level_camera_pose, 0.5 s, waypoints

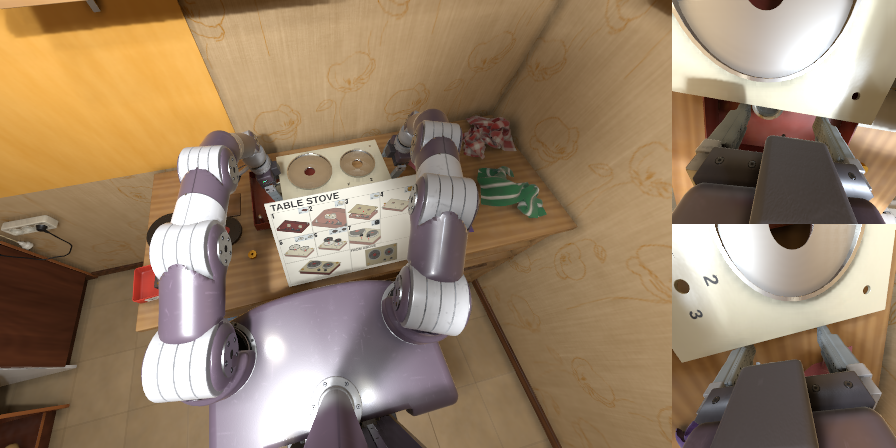R 199 756 653, -19 97 13, -20 -17 97, 90. L -212 754 551, 19 98 5, 23 1 -97, 90. Base. Camera 827, 0 88 47, 100 0 0
R550689413481597513480483597090 L447688388519598505523501403090 B500500500

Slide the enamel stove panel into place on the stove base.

R533688407480597513480483596090 L433687383520598506523501403090
